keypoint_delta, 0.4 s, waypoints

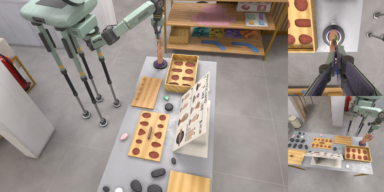R 19 845 1291, -3 100 1, -97 -3 24, 2. Base. Camera 1125, -7 75 65, 100 10 0

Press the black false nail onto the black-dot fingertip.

R500504500496501501505501499 B500500500
